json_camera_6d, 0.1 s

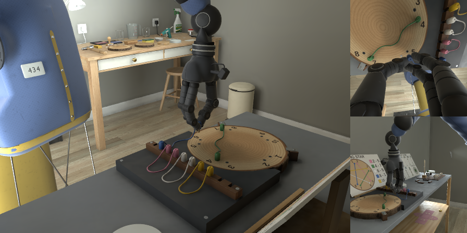R 62 11 842, -6 96 28, -78 13 -61, 0, tips 0 -11 175, 15 15 178, -15 -1 175. Camera 397, -1 -93 -38
{"arm": {"position": [0.062, 0.011, 0.842], "rotation": [0.622, 0.258, -0.740, -0.781, 0.132, -0.610], "gripper": 0.000, "thumb": [0.000, -0.011, 0.175], "index": [0.015, 0.015, 0.178], "middle": [-0.015, -0.001, 0.175]}}

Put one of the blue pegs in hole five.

{"arm": {"position": [0.063, 0.023, 0.846], "rotation": [0.622, 0.249, -0.743, -0.781, 0.131, -0.610], "gripper": 0.000, "thumb": [0.000, 0.011, 0.163], "index": [0.015, -0.006, 0.169], "middle": [-0.015, -0.013, 0.168]}}
